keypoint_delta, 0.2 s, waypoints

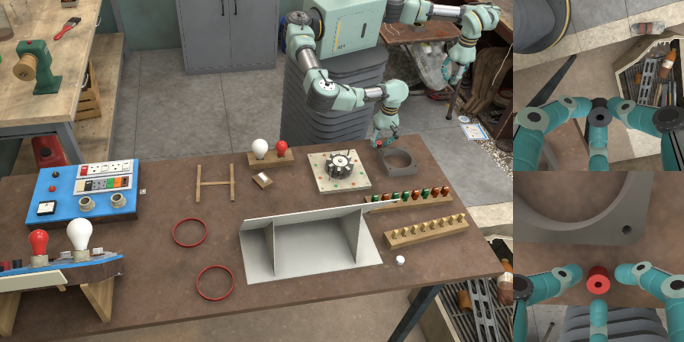R 487 1078 1165, 0 100 0, -95 0 32, 35, tips 0 -26 146, 22 13 146, -22 13 146. L 763 903 1334, 0 100 0, 92 0 39, 16, tips 0 17 146, 14 -8 146, -13 -8 147. Base. Camera 1903, 0 73 68, 100 -1 0

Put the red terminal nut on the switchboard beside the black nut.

R500507500505500498497500501t500500500i500500500m500500500 L500500500486500494514500506t500488494i488509493m512510493 B500500500
